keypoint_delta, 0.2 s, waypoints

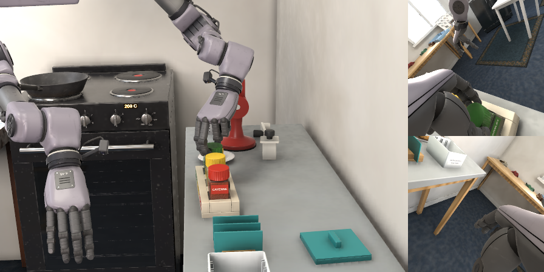R -243 491 946, 0 100 0, 28 0 -96, 96, tips 15 -12 123, 26 105 124, 5 106 125, -16 106 122, -40 102 103. L 7 419 1259, 1 100 0, 55 -1 84, 35, tips 16 -21 124, 23 -71 125, 5 -73 125, -12 -43 56, -28 -40 51. Base. Camera 1352, -1 30 96, 100 2 0

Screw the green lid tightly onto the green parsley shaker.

R499500500500500501500500501 L501504501500500478497500521t503465488i499518495m500519494r500500500l500500500
